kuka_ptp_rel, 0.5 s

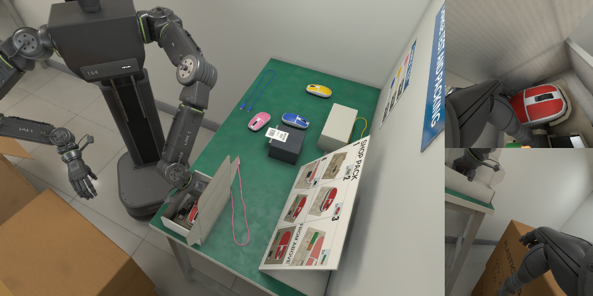R joints 36 62 -86 127 -21 -52 103, 414 -157 812, 30 25 -92, 95 5 32, 81, tips 13 -10 103, 18 89 104, 3 90 105, -11 90 102, -24 88 86. L joints 92 14 -135 66 80 -68 129, 608 203 824, -3 -6 -100, -37 -93 6, 81, tips 13 8 104, 17 -86 105, 3 -87 106, -10 -86 102, -23 -81 89. Torso joints 731. Base. Camera 1045 151 1676, -60 17 -78, 28 96 -1

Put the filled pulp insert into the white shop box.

R: PTP_REL {A1 -0.04, A2 0.06, A3 0.00, A4 0.07, A5 -0.07, A6 -0.02, A7 0.04}
L: PTP_REL {A1 0.40, A2 0.20, A3 0.08, A4 0.53, A5 -0.01, A6 -0.23, A7 0.10}
L: SET_thumb({thumb_x -0.2, thumb_y 16.1, thumb_z -2.8})
L: SET_index({index_x 1.0, index_y -8.4, index_z -2.4})
L: SET_middle({middle_x -0.9, middle_y -7.5, middle_z -0.6})
L: SET_ring({ring_x -0.3, ring_y -6.0, ring_z -0.6})
L: SET_little({little_x 0.0, little_y -1.8, little_z -0.9})
